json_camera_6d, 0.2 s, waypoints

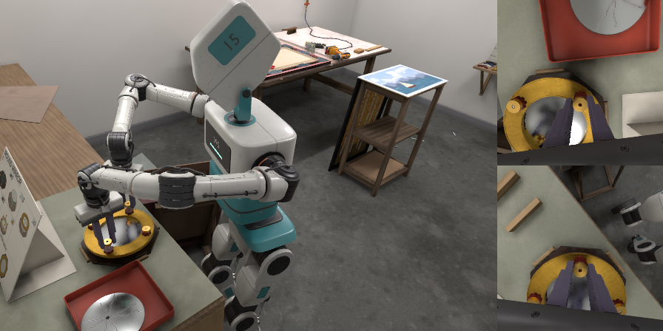R -435 136 1289, -7 82 56, 99 14 -8, 25. L -449 241 1134, -7 82 57, -73 35 -59, 26. Base. Camera 969, 7 -82 -56
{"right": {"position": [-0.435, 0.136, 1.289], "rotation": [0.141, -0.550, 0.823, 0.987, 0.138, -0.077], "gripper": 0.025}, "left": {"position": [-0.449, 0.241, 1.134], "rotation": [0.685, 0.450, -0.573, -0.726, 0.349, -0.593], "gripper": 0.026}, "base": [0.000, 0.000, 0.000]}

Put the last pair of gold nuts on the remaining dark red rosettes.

{"right": {"position": [-0.435, 0.140, 1.291], "rotation": [0.142, -0.550, 0.823, 0.987, 0.138, -0.078], "gripper": 0.000}, "left": {"position": [-0.449, 0.245, 1.137], "rotation": [0.690, 0.449, -0.568, -0.721, 0.350, -0.599], "gripper": 0.000}, "base": [0.000, 0.000, 0.000]}
